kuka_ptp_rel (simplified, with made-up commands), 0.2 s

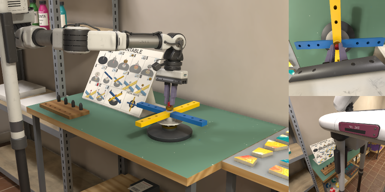R joints 91 93 -97 75 91 -92 -27, 570 -502 131, -16 -4 -99, -20 98 -1, 14. Torso joints 687. Base. Camera -508 -1526 603, 65 70 -29, 73 -68 -2

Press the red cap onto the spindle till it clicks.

PTP_REL {A1 -0.01, A2 -0.02, A3 0.06, A4 -0.01, A5 -0.03, A6 -0.11, A7 -0.01}
GRIP(6.5)
